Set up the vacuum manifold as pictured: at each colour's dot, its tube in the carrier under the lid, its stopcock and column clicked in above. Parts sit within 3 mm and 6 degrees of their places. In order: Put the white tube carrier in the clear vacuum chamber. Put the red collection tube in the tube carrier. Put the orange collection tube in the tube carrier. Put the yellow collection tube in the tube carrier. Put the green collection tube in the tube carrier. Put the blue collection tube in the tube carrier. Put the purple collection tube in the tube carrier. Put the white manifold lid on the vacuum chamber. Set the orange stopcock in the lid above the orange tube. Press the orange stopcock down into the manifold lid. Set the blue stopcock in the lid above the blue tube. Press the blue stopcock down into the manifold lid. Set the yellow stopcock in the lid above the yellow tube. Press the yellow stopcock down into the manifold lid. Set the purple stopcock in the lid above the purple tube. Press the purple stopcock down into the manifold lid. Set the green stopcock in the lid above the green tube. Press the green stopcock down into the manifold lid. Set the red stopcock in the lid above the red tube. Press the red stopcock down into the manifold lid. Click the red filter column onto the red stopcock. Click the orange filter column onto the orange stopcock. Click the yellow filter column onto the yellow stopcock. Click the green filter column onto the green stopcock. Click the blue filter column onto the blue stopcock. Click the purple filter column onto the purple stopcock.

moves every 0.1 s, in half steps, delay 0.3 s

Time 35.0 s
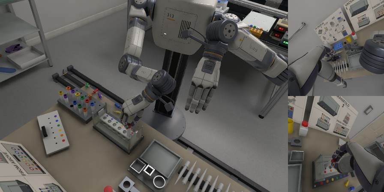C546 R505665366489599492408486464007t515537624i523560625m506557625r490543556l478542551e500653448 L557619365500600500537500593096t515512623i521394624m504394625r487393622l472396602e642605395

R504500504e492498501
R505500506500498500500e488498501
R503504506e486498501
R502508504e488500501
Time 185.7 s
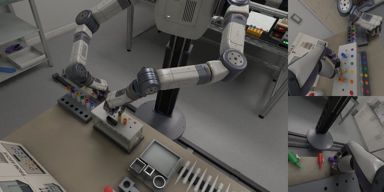C546 R462697436500600500591500541003t515535625i516563627m506544575r490541566l479539559e440626498 L490659376494600496599505490016t515469624i523437625m506438625r490460566l478461559e594607397

Rm500500497r500500497l500500497
Rm500500497r500500497l500501498
Rm500500497
hold
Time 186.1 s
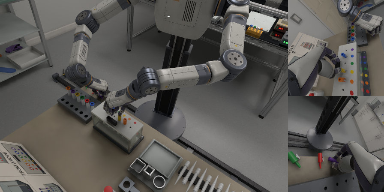C546 R462697436500600500591500541001t515536625i515560626m506544572r490540564l479539557e440626498 L490659376494600496599505490016t515469624i523437625m506438625r490460566l478461559e594607397

Rm500500498r499501498l500500499
R496498500 Lt500505500i500495500m500495500
R494474496500502502500e490484501
R491444487502508502500e484472501 L498496502498500500500
R488416469505522506500t501509498i501491498m500500498r500501499l501501499 L492478519486504499500
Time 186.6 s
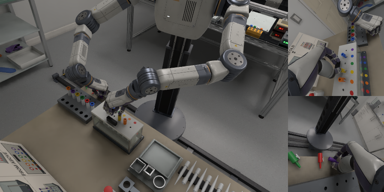C546 R462697436500600500591500541002t515536624i515560626m507544568r490541561l479540555e440626498 L490659376494600496599505490016t515469624i523437625m506438625r490460566l478461559e594607397

R484406451509538511500t501506499i501494499 L487460539470510498500
R479402436513548511500i501494498m500500499 L479458558452516498500
R477408432515550511500 L476470570440518497500
R476410426515550509500l500500501 L472482578434520499500
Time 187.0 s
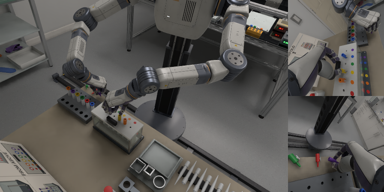C546 R460688433498600502594501535001t515536624i515560626m507544567r490541559l478540554e438621498 L489657377495600493599504489026t514474625i523433625m506433625r490460566l478461559e594606397

R478414424515550509500 L470486578434522501500
R482414420517550507500 L470492578433522505500
R493418419517548507500 L470494578433522507500e457510517
R514434423514538505500t501507498 L470498574433522511500e454518520
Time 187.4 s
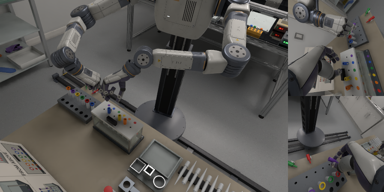C546 R456669420493599513600507502002t515536625i516560626m507544566r490542559l479541553e437616489 L485650389493590457597497477026t515474624i523432625m506433625r490460566l478461559e592599395

R536454431510526503500t501508497i501493498l501500499 L466500571433522513500e452528526
R548480452t501509497i501491498m500500499r500500499 L458506567436520517500
R546496474t501505498i501494498 L451508554444518518500e459562541
R529504490 L457512517463512511500e483564533
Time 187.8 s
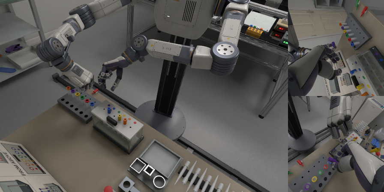C546 R454653405495596527595512472002t515536625i516560626m507544566r490542559l478541554e441609475 L478648403480561423593488466026t515474625i523432625m506433625r490460566l478461559e584601398

Rt500505498i501494498m500500501r500500501 L467514481e502550520
Rl500500501 L484508471e507524507
R502500498e496494502 L495504484e506508500
hold
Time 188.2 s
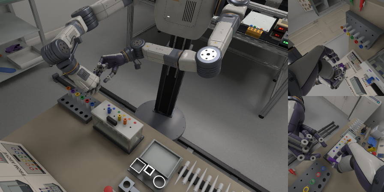C546 R463650398496596529593514467002t516536624i516560626m507544566r490542558l479541553e445608469 L469648413465527410590484460026t515474625i523432625m506433625r490460566l478461559e577612405

hold
hold
L493506489496490498500t500493500i500504500m500505500e491518515
L488512477492482497500e481536531
